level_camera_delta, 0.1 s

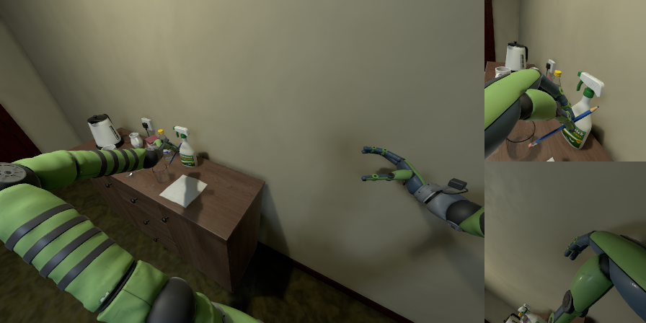R 417 378 472, -88 8 46, 44 -16 88, 118, tips 15 -28 141, 23 110 144, 6 110 144. L -345 529 775, 39 65 65, 72 23 -65, 0, tips 15 -33 146, 23 -48 143, 6 -49 144. Camera 751, 0 62 79, 100 0 0

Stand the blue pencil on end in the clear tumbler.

R500500500500500500500 L462496510506483489499t500495500i499503499m500501499
